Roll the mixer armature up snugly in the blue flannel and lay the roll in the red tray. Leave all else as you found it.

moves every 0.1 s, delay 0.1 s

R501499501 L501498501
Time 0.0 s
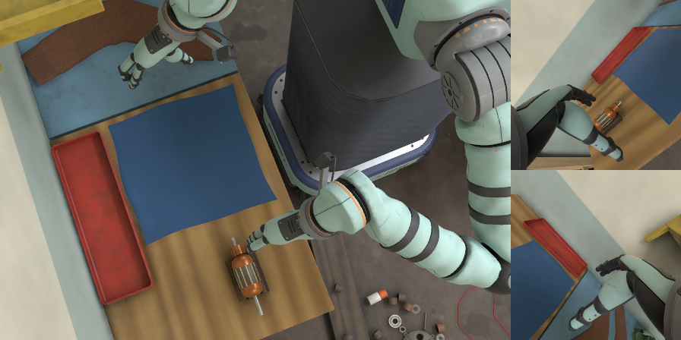C577 R460734341500600500408500462081t513490603i518589604m503590605e476645410 L509757279500600500592500538081t513510603i518411604m503410605e596741265

B499504506
R500498502 B497514520
B495523533
L504500496 B494525536
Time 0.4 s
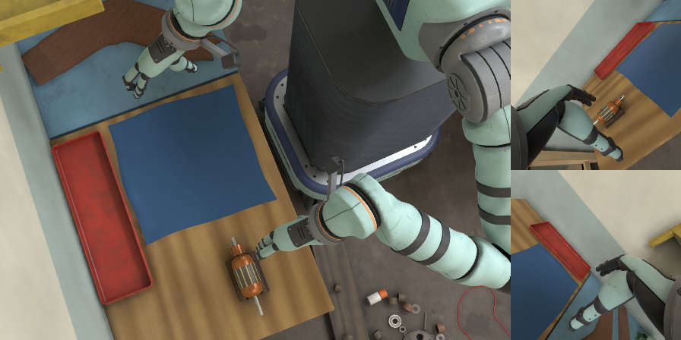C577 R465734332501600499410500457081t513490603i518589604m503590605e478645400 L518756272501600500590500543081t513510603i518411604m503410605e606741262

R505498495 B496518525
hold
hold
hold
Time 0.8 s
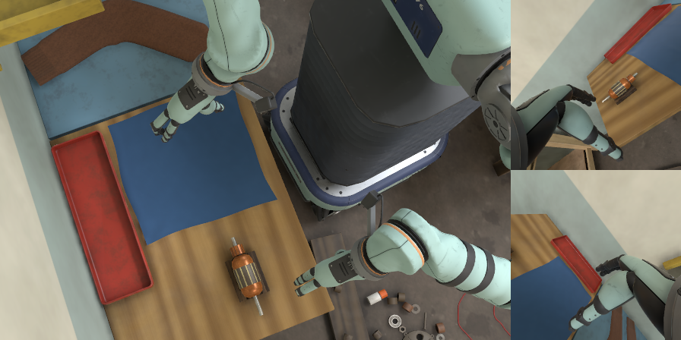C577 R471734322500600500412500453081t513490603i518589604m503590605e480645393 L526757265500600500588500547081t513510603i518411604m503410605e613741260

hold
hold
hold
hold
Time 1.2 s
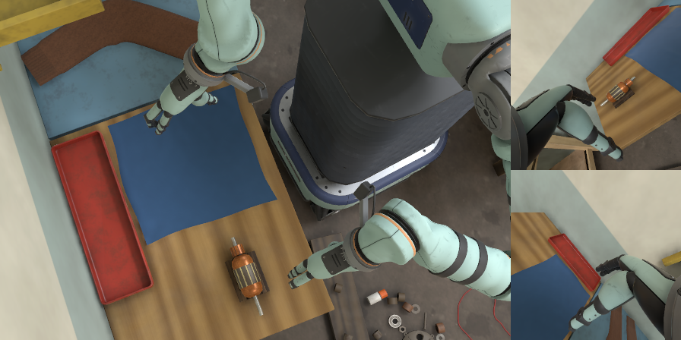C577 R472734322500600500412500453081t513490603i518589604m503590605e481645392 L527757265500600500588500547081t513510603i518411604m503410605e614741260

hold
hold
hold
R503509510500501499500t500505501i500495501m500495500 L492503500500501500500t500498500i500501500m500501500
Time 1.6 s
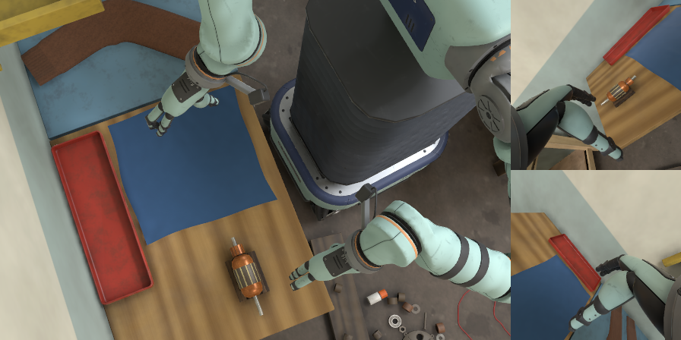C577 R471734322500600500412500453081t513490603i518589604m503590605e480645393 L526757265500600500588500547081t513510603i518411604m503410605e614741260

R505520519501502499500t500510501i500490501m500489500 L484508497500502500500t500492502i500505501m500503500
R505528527501503498500t500511501i500488501m500488500 L478509496500502500500t500496501i500503501
R505533532501504497500t500513500i500488500m500488500 L476510497500503500500t500501500i500499500m500501500
R505536534501504497500t500512500i500489500m500488500 L473511498499503501500t500504499m500499500
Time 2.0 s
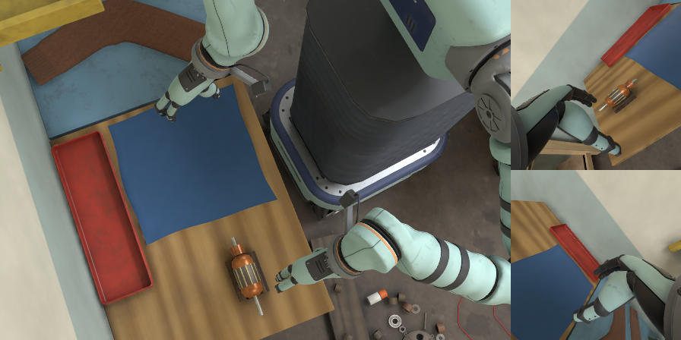C577 R474746333503600501410503457063t513501605i518576606m503577605e476649394 L517762263501600501590499544080t513506604i518414605m503413605e605745260

R506536535501504497500t500511500i500489500m500488500 L472512497499503501500e475514506
R507536535502504497500t500513500i500489500m500488500 L471512496499503501500
R506536534502503497500t500501500i500499500m500498500 L472512496500503501500
R506535533501503497500t501511498i500494499m500497499 L475511497500503501500
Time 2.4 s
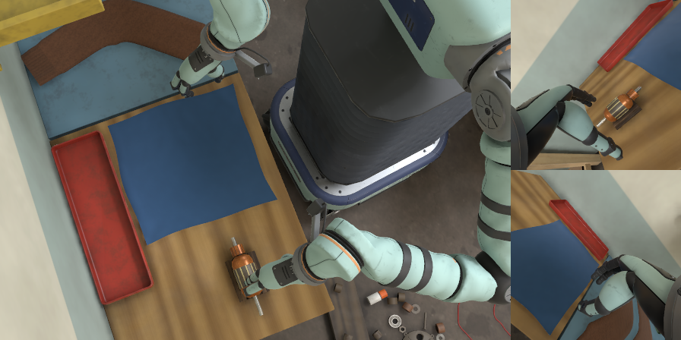C577 R476763347508600503408508462038t513514605i518564606m503564605e470659394 L504768261500600500592499540081t513509604i518412605m503412605e595749262

R505532531501504497500t500500499i500497500m500498500 L478510498499503500500
R504525525501503498500t500504500i500495500m500495500 L482507499
R504516517501502499500t499502501i500497500m500496500 L487505499500501501500
R502507509t500511498i500492498m500497499 L494502500500501501500
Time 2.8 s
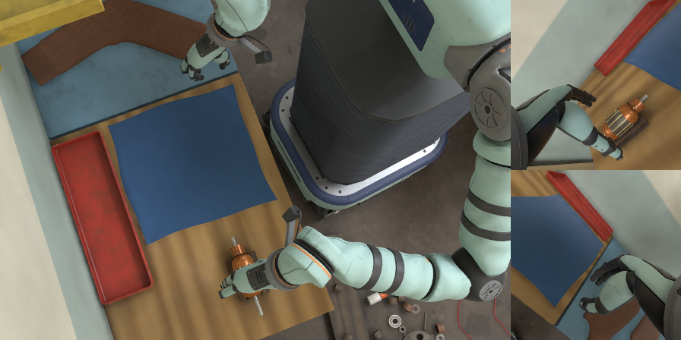C577 R478774358511599504407512466032t513517604i518561605m504561605e465668395 L496772260501600500593499537081t513509604i518412605m503412605e588751263

Rt502526492i499483495m500492498 L499499500
R501499501t500503500i500498500m500499500
Rt500492502i500506502
hold
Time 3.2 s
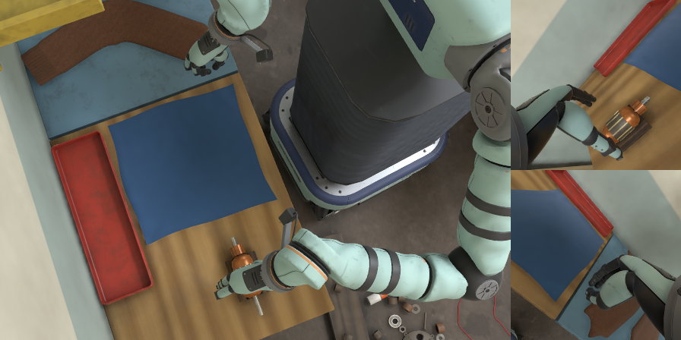C577 R478775359511599504407512467016t513527603i517554604m504558604e465669395 L496772260500600500593500537081t513509604i518412605m503412605e588751263

hold
R500498501
R500497502 L501497502
hold
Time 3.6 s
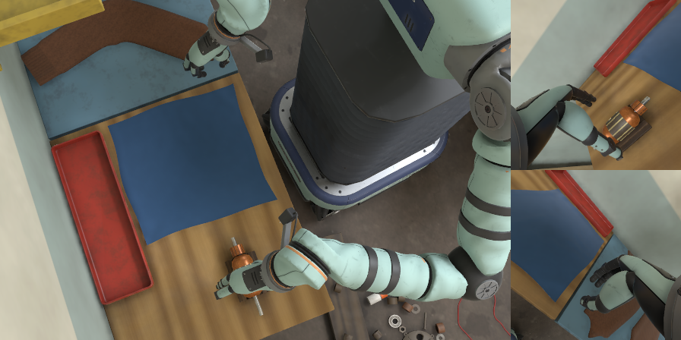C577 R478775359511599504407512467028t513519604i517559606m503559605e465668395 L496772260500600500593500537081t513509604i518412605m503412605e588751263

hold
R501499501
hold
L500504502t500491501i500505501m500506500
L500515504t500486501i500511501m500511500
L500522505t500486500i500512500m500512500
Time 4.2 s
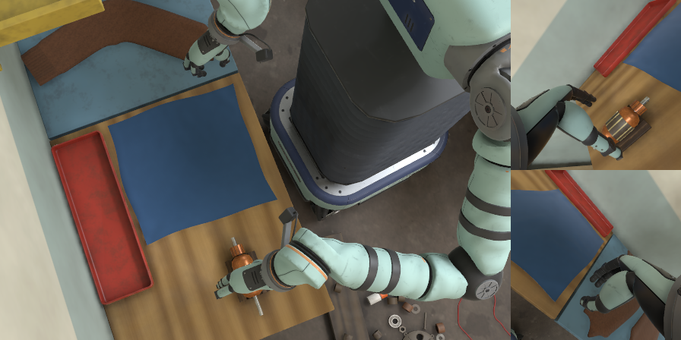C577 R478775359511599504407512467028t513519604i517560606m503559605e465668395 L495774260500600500593500537078t513505604i518415605m503415605e588752264

L500521505t500489500i500510500m500512500
L500518503t500489500i500510500m500512500
L501516502t500486500i500512500m500512500
L501512502t500487500i500511500m500512500
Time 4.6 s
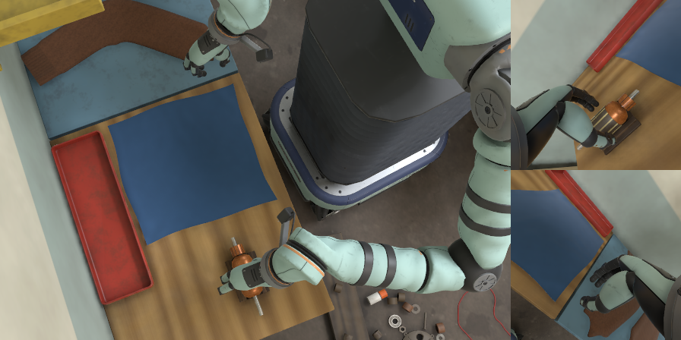C577 R478775359511599504407512466028t513519604i517560606m503559605e465668395 L495785262500600500593500537044t513488605i518431606m504432605e590756267

Lt500494500i500511500m500511500
Lt500494499i500503499m500501499
Lt502478494i500512497m500505498
Lt504463486i499520494m500509496
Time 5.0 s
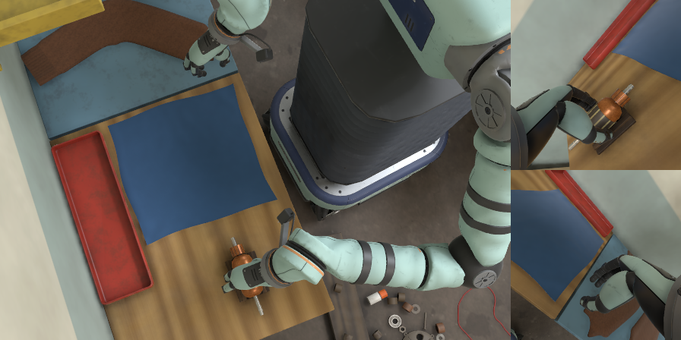C577 R478775359511599504407512467028t513519604i517560606m503559605e465668395 L495786262500600500593500537036t513486605i518437606m503436606e590756268

Lt504462484i499523493m500512496
Lt504461483i499527491m500516495
hold
Lt504465484i500528490m501516495
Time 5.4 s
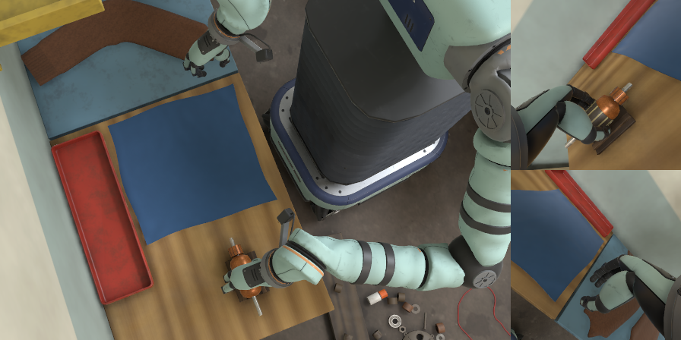C577 R478775359511599504407512467028t513519604i517560606m503559605e465668395 L495786262500600500593500537020t513474602i517441605m503441604e590756268

L500496501t503481492i500517494m501509498
Lt501490498i499510499m500501502
Lt501497501i498504501m500497503
Lt501501501i498500501m500494503
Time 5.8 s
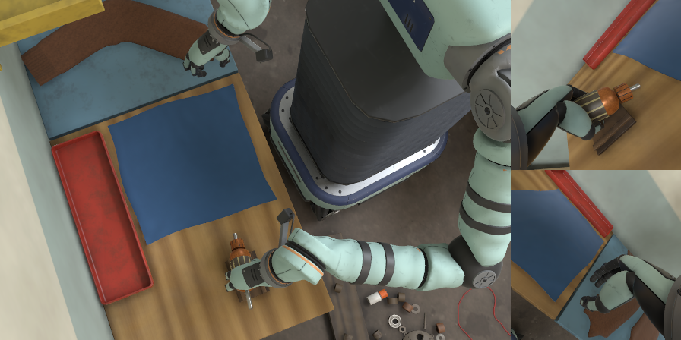C577 R478775359511599504407512467028t513519604i517560606m503559605e465668395 L495786262500600500593500537003t512467601i519449603m504452602e590756268

L501497501t501502501i499500501m500494502
L501494501t501503502i500498501
L500480503t500503501i500498501m500497501
L497467507t500503501i500499500m500498501
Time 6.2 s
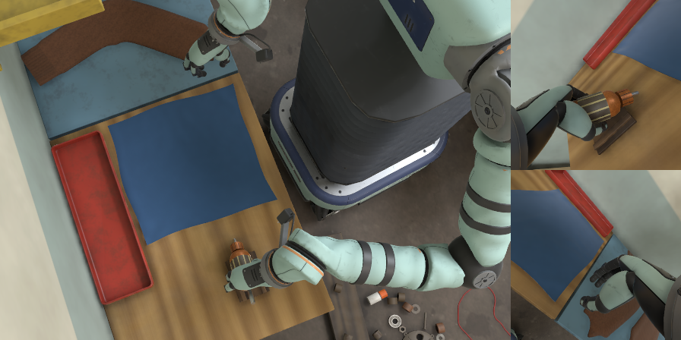C577 R478775359511599504407512467028t513519604i517560606m503559605e465668395 L495785262500600500593500537016t513473604i518445605m504446604e589755267

L490469522
L482478537t500501500i500500499m500499500e469506509
L478489546500501500500i501500500m500499500
L476497549t501501500
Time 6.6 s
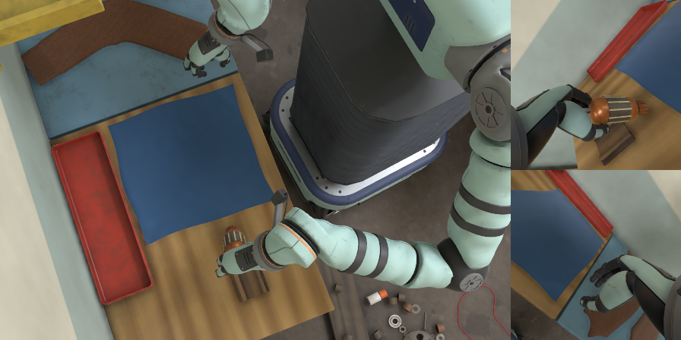C577 R478775359511599504407512467028t513519604i517560606m503559605e465668395 L490774273500600500593500537020t512476604i518443605m504444605e578757270

L476501549500501500500t500503500i500499501m500499500
L477501549
L477501549500501500500
L477501548
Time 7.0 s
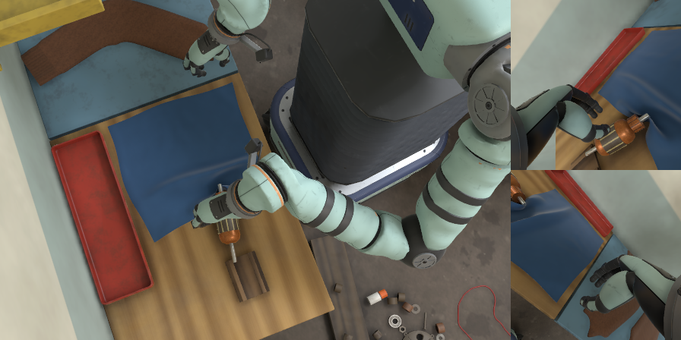C577 R478775359511599504407512467028t513519604i517560606m503559605e465668395 L479775294500600500594500535023t513478604i518442605m504443605e563760281

L477501548
L479504546500501501500
L485512532
L492518517
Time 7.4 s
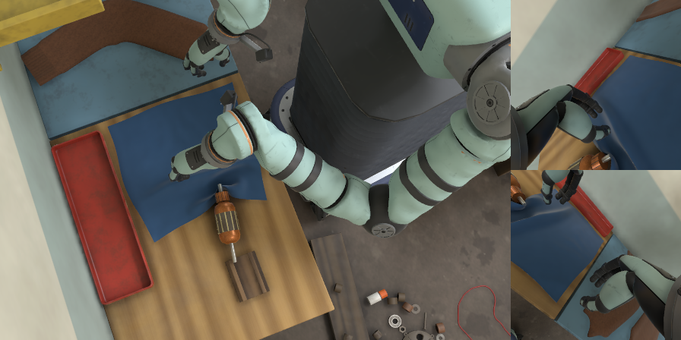C577 R478775359511599504407512466028t513519604i517560606m503559605e465668395 L468778315500600499594500534024t513479604i518442605m504443605e552761292

L498513507
Le500498496
hold
hold
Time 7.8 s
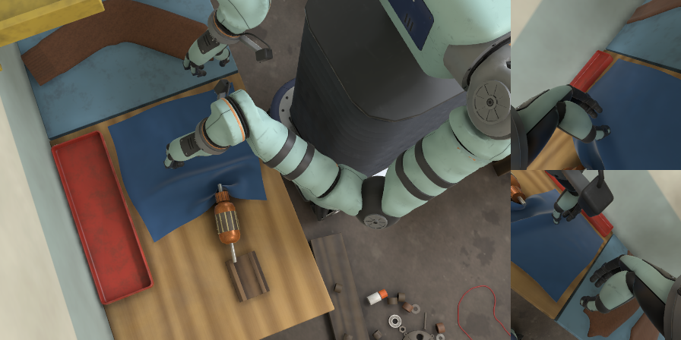C577 R478775359511599504407512466028t513519604i517560606m503559605e465668395 L467782317500600499594500534024t512479604i518442605m504443605e552761292

hold
hold
L501500500
L502500499
hold
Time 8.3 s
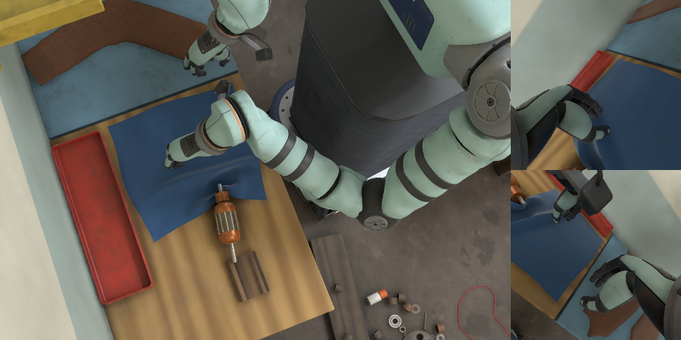C577 R478775359511599504407512466028t513519604i517560606m503559605e465668395 L468782317500600500594500534024t512479604i518442605m504443605e553761292

hold
hold
L501484499500502500500t500506500i500494500m500494500
L503471495500503500500t500511500i500488500m500488500
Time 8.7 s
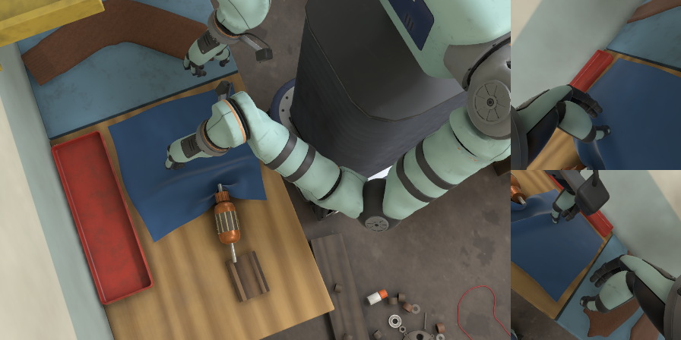C577 R478775359511599504407512466028t513519604i517560606m503559605e465668395 L468780316500600500594500533026t512480604i518442605m504442605e552761291

L512476481500504500500t500516500i500484500m500484500
L521488466500504500500t500518500i500482500m500482500
L525495459500504500500t500517500i500485500m500485500
L525498458500504499500t500511500m500490500
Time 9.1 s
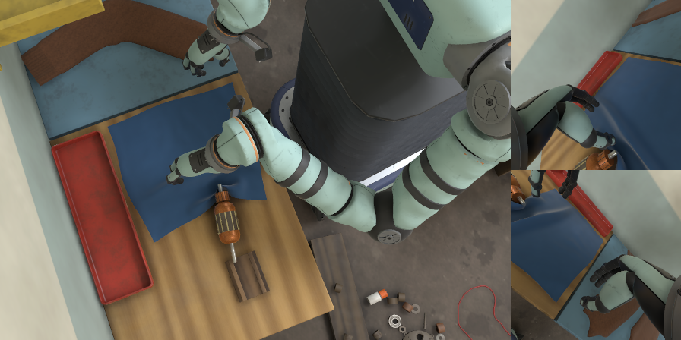C577 R478775359511599504407512466028t513519604i517560606m503559605e465668395 L475773304500600500596501527065t512499604i518421606m504422605e560760283

L525499458500504499500
L523499461500504500500
L519498469500503500500
L513498479
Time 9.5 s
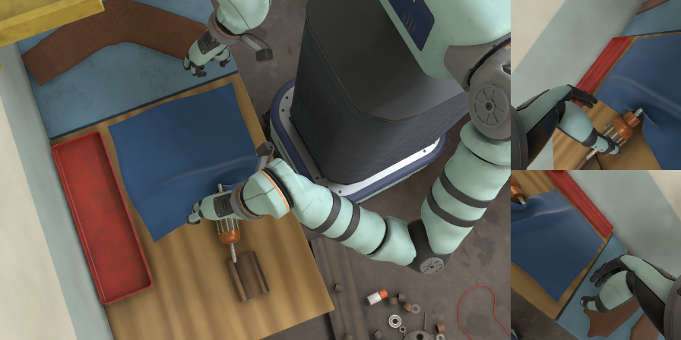C577 R478775359511599504407512467028t513519604i517560606m503559605e465668395 L485773287500600500598500521075t512505604i518417606m504417605e573758272

L507499489
hold
hold
hold
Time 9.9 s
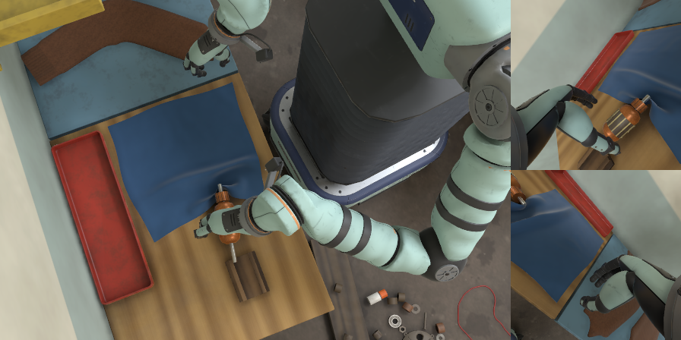C577 R478775359511599504407512467028t513519604i517560606m503559605e465668395 L486774284500600500598500521075t512505604i518417606m504417605e576757271

hold
L500498501500501500500
hold
L500504503t500494500i500504500m500505500
L499515506
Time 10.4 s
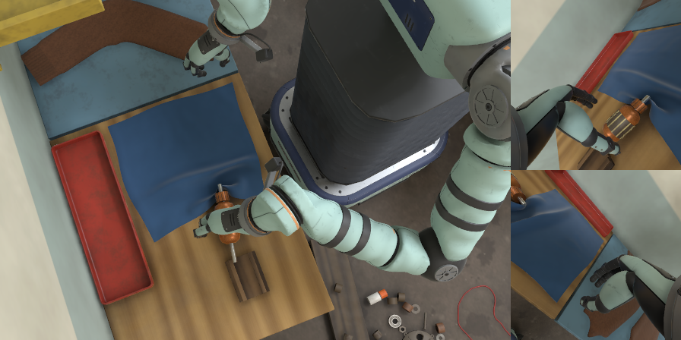C577 R478775359511599504407512466028t513519604i517560606m503559605e465668395 L486774284500600500598500521075t512504604i518417606m504417605e576757271

L499522507m500505500
L500521506t500496500i500503500m500505500
L500518503t500497500i500504500
L501516502
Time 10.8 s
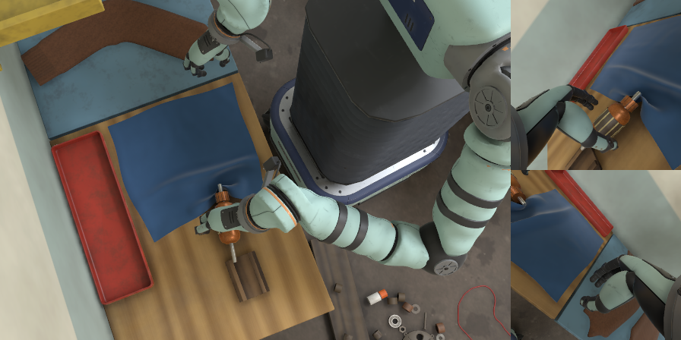C577 R478775359511599504407512466028t513519604i517560606m503559605e465668395 L486784286500600500598500521061t512497604i518423606m504424605e578760274

L501511501t500496500i500501500
L500504501t501489500i500504500m500504500
Lt501500500i500501500m499500500
Lt500503500m500499500
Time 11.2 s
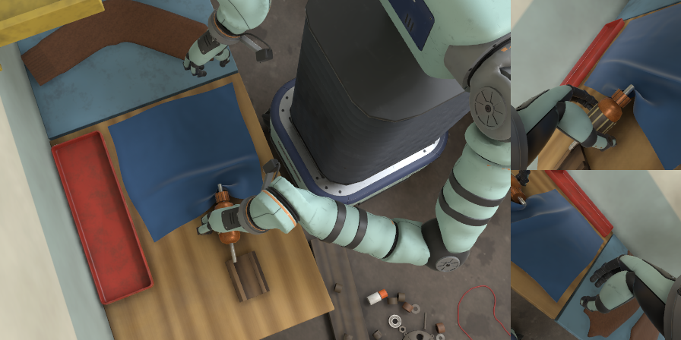C577 R478775359511599504407512467028t513519604i517560606m503559605e465668395 L486787286500600500598500521052t513491605i518426606m504427605e579761275

Lm500498500
hold
Lt500497500i500501500m500503500
Lt500491500i500507500m500509500
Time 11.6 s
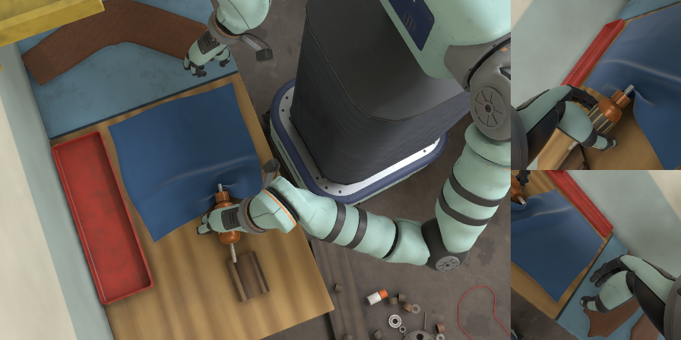C577 R478775359511599504407512467028t513519604i517560606m503559605e465668395 L486787286500600500598500521057t513496605i518426606m504426605e579761275

Lt500488500i500510500m500512500
Lt500489500i500510500m500512500
Lt500490500i500511500m500505500
Lt500503500i500506500m500500499
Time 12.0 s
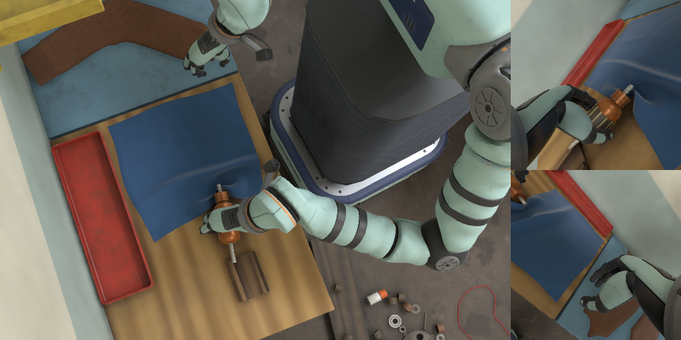C577 R478775359511599504407512466028t513519604i517560606m503559605e465668395 L486787286500600500598500521037t513486605i518436606m504436606e579761275

Lt500495499i500505499m500503499
Lt502478494i500514496m500509497
Lt504462486i499523492m500514496
Lt504460484i499525491m500514496
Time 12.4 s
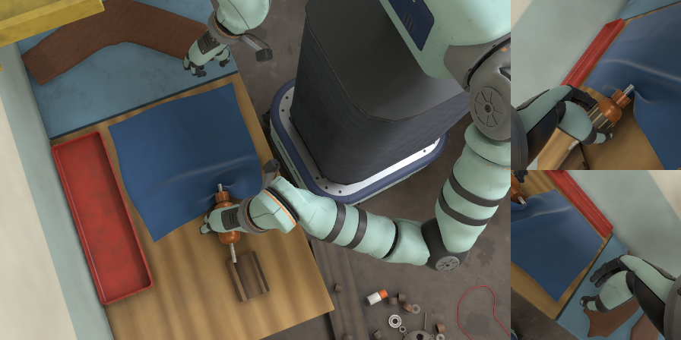C577 R478775359511599504407512466028t513519604i517560606m503559605e465668395 L486788286500600500598500521033t513484604i518439605m503438605e579761275

Lt504460483i499527490m500515495
Lm501516495
hold
Lt504461484i499526491
